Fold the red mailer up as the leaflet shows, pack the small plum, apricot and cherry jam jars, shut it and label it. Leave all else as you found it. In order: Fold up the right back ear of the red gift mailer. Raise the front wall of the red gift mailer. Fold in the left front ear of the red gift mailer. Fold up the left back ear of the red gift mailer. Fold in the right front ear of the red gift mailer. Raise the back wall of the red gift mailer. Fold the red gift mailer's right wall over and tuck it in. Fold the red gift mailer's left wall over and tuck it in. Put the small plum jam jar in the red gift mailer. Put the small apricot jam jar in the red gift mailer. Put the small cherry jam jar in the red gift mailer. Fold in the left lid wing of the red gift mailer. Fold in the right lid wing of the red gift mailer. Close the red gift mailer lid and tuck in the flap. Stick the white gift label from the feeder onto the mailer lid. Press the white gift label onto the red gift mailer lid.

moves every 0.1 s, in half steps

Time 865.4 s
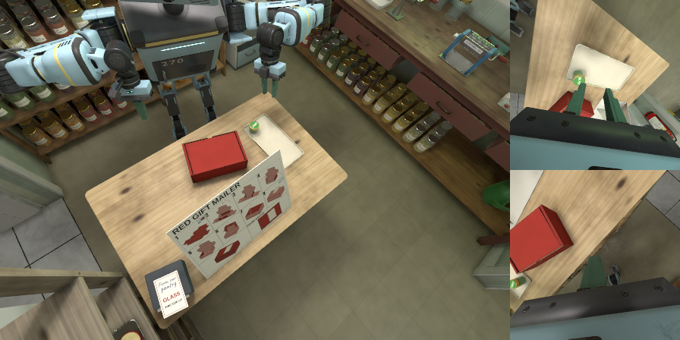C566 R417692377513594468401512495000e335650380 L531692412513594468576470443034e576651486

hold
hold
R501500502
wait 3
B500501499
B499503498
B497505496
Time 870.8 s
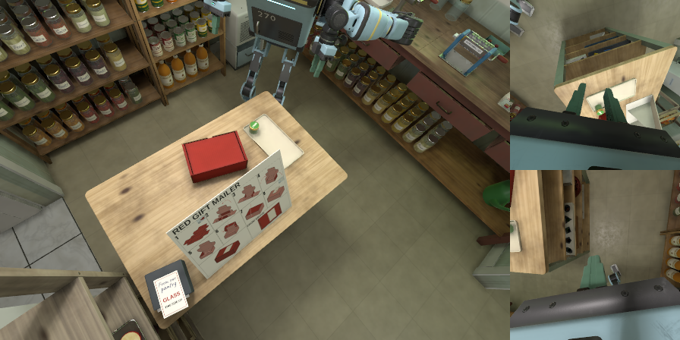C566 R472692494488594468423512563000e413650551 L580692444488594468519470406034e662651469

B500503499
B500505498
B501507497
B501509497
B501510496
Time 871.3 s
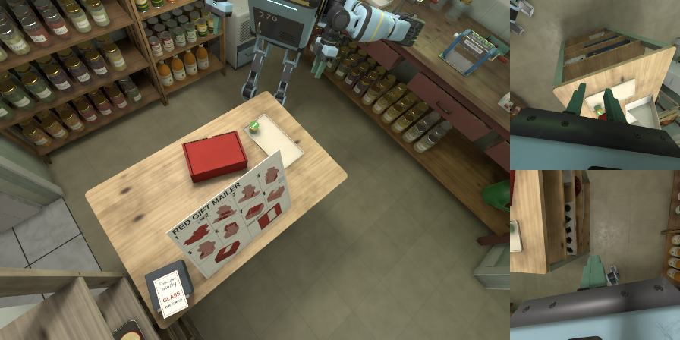C566 R473692494488594468423512563000e416650551 L581692443488594468518470406034e664651467

B501512495
B502513494
B502515494
B502516494
B502518493
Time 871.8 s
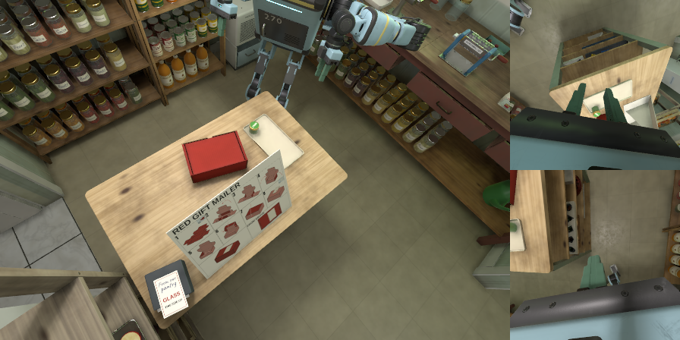C566 R478692492487594468425512565000e422650551 L585692439488594468516470406034e669651461

B503519492
B503521491
B503522491
B503524491
B503525490
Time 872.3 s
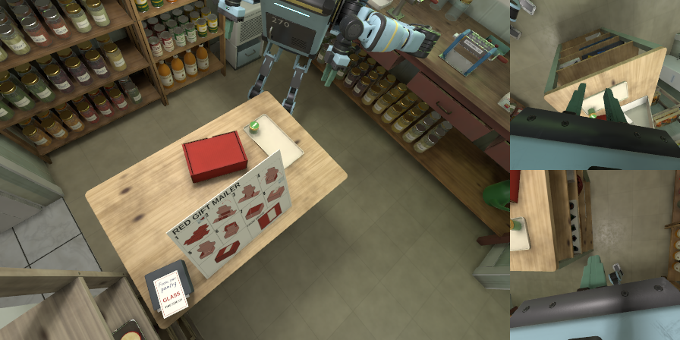C566 R487692489486594469427512567000e432650549 L592692432486594468513470405034e676651452

B503526489
B504527489
B504529489
B504530488
B504531487
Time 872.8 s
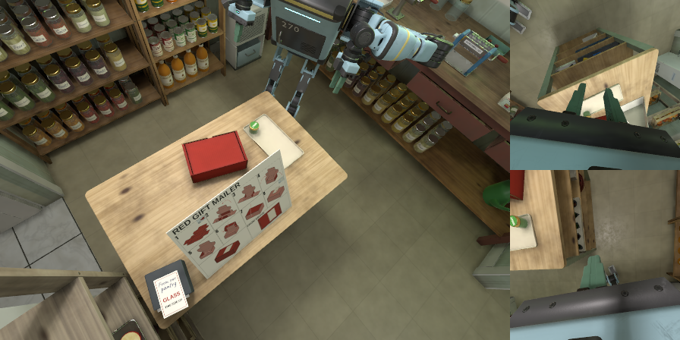C566 R497692484485594469430512570000e445650547 L599692423485594469509470405034e684651439

B504532487
B504533487
B505534486
B505535485
B505536485
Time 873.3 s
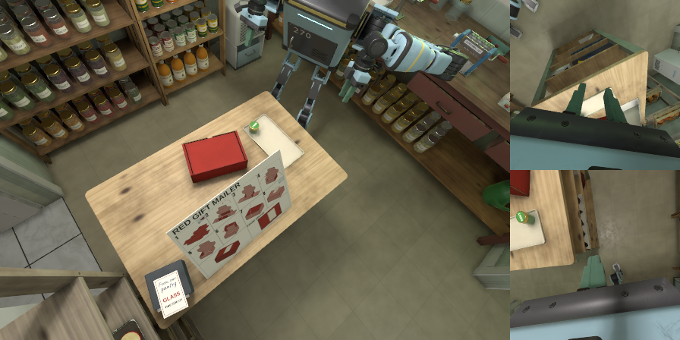C566 R510692479483594470434512574000e461650544 L608692412483594470504470405034e694651424

B505536486
B505537485
B505538485
B505538484
B505539484
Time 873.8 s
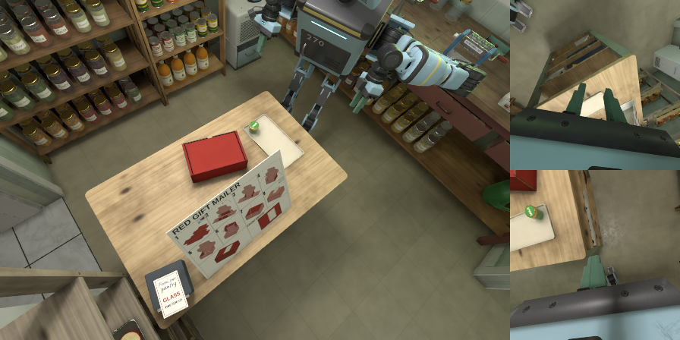C566 R523692471482594471438512578000e478650540 L617692400482594471498470405034e703651406

B505539484
B505540484
B506540484
B506540484
B506540484
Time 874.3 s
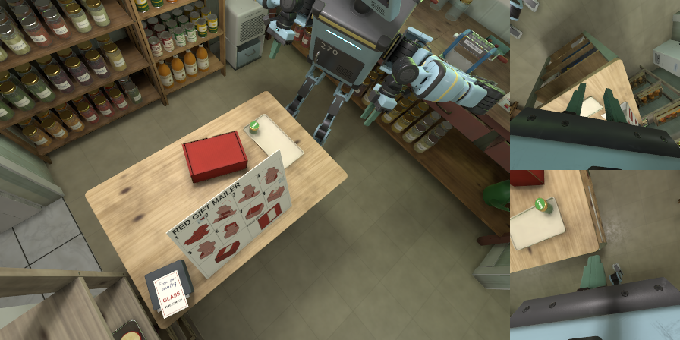C566 R536692463480594472443512581000e496650534 L626692385480594472492470405034e713651386

B505541483
B505541483
B505541483
B506540484
B506540484
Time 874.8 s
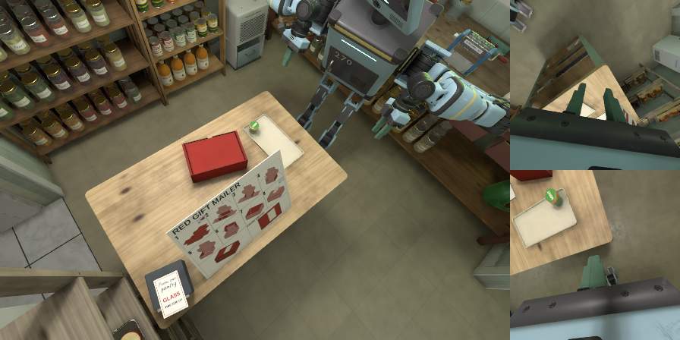C566 R549692454478594474448512585000e514650527 L634692372478594473487470406034e721651366

B506540484
B505540484
B505539484
B505539484
B505538484
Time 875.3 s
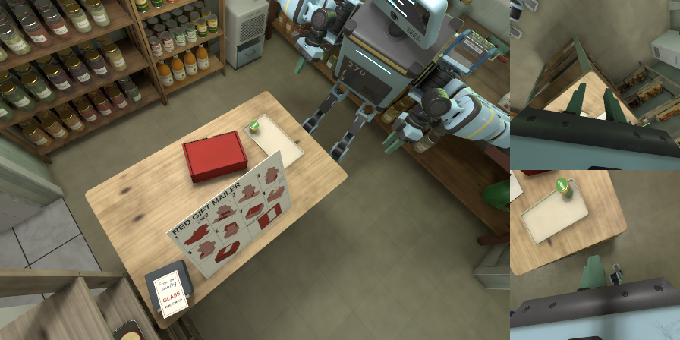C566 R562692443477594475454512588000e530650519 L642692355477594475480470407034e727651345

B505538485
B505537485
B505537485
B505536485
B505535486
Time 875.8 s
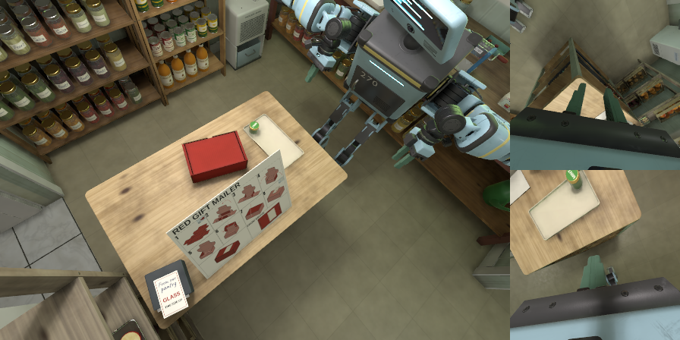C566 R572692434475594476458512590000e546650511 L647692342475594476475470408034e732651326

B505534486
B505533487
B504532487
B504531487
B504530488
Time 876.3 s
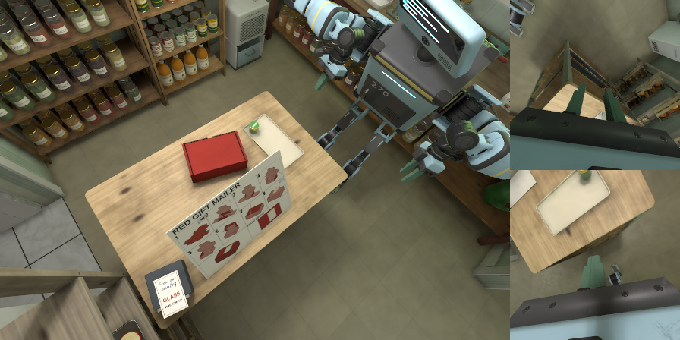C566 R582692424474594478464512592000e559650502 L652692327474594478470470409034e736651308

B504529488
B503527489
B503526489
B503525490
B503524490
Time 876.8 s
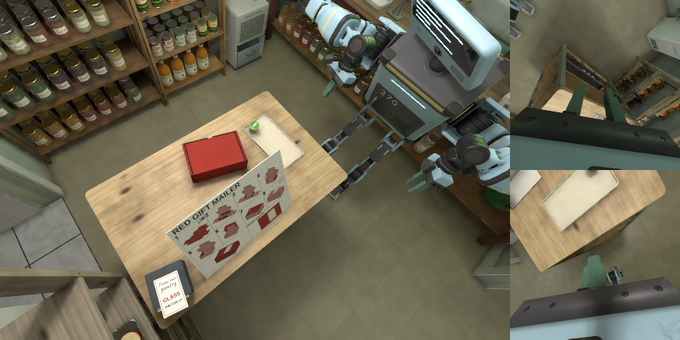C566 R589692416473594479467512594000e570650495 L654692317473594479467470411034e738651294

B503522491
B503521492
B503520492
B502518493
B502516493
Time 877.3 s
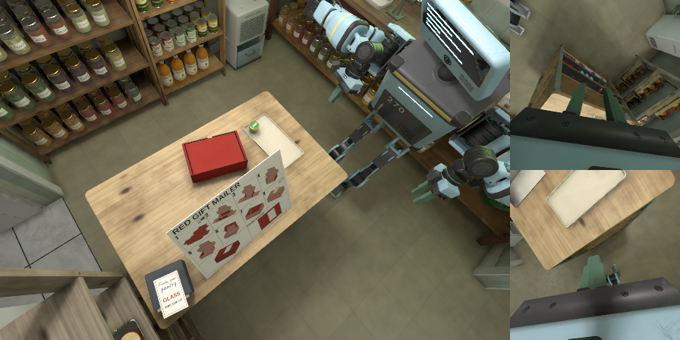C566 R595692409472594480471512595000e577650489 L657692308472594480464470412034e739651283

B502515494
B502513495
B502512495
B501510496
B501508497
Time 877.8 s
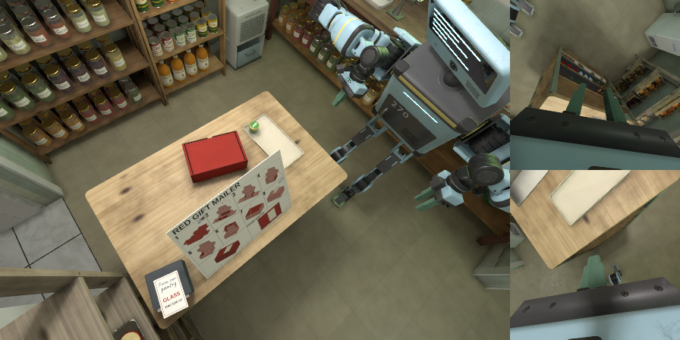C566 R598692405472594480473512595000e582650486 L658692302472594480462470413034e740651276

B501507497
B501506497
hold
B500502500
B500501500
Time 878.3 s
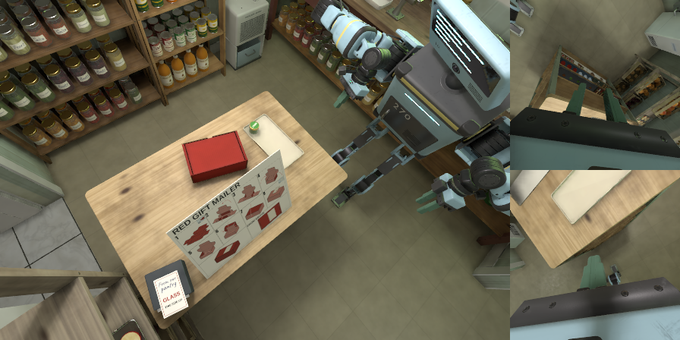C566 R599692403472594481473512596000e584650484 L658692300472594480461470413034e740651273

B500502498
B500503496
B501505494
B501507492
B501509490
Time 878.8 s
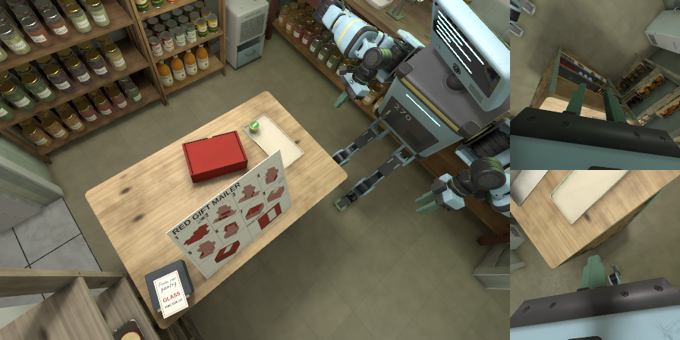C566 R599692404472594481475512596000e586650484 L657692300471594481460470414034e738651271

B502511489
B502513487
B502515485
B502516483
B503517481
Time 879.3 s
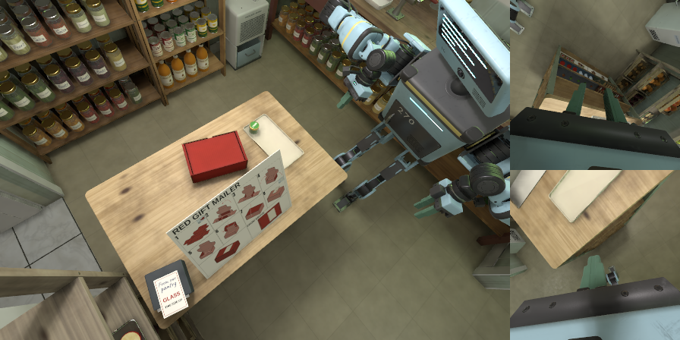C566 R602692403471594483480512597000e593650484 L654692296471594482455470416034e734651263

B503519480
B503521478
B503522476
B504524474
B504525473
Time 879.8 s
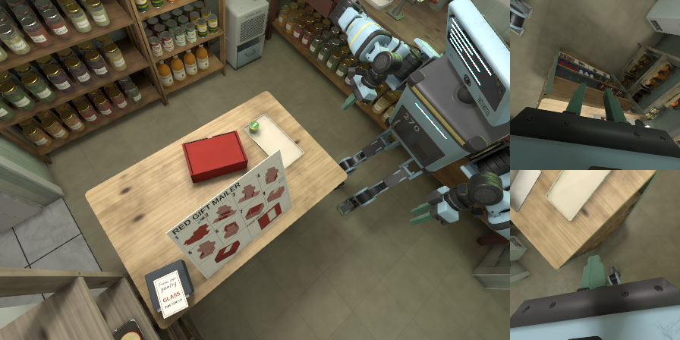C566 R607692401469594485489512599000e604650483 L649692290469594485448470420034e725651250

B504527472
B505528471
B505529469
B505530467
B505532466
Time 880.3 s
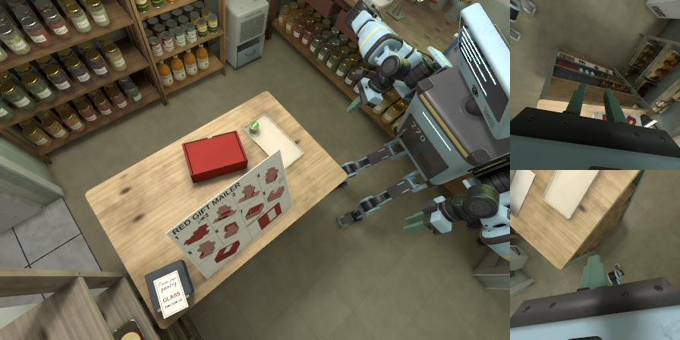C566 R612692398468594489500512599000e619650480 L641692283468594489439470427034e713651235

B506533465
B506534464
B506535463
B506536462
B506536461
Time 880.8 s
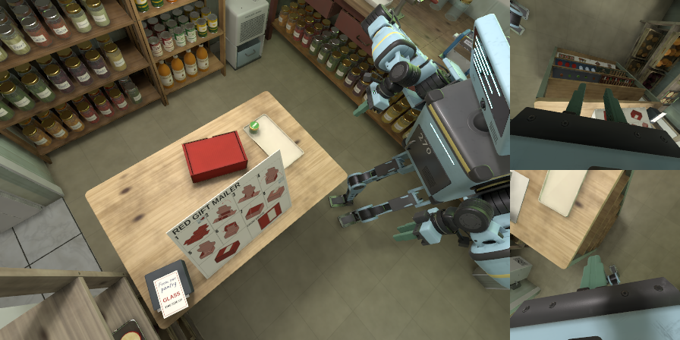C566 R618692394466594493514512598000e637650474 L631692276466594493429470436034e695651218

B506537460
B507538460
B507538459
B507539458
B507539458
